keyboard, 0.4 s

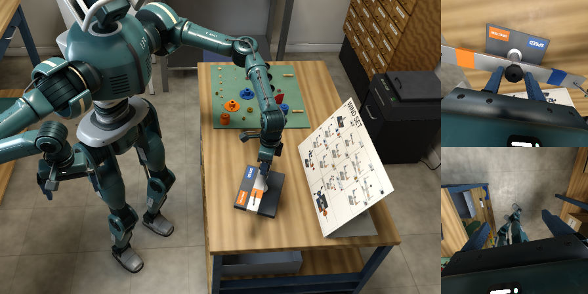R -369 882 633, 0 100 -1, -96 -1 -27, 110. L 192 1029 860, 1 100 -1, 29 1 96, 46. Base. Camera 1182, 3 74 67, 100 -4 0

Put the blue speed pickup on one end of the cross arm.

L> d7 r43 w25 q6 z8
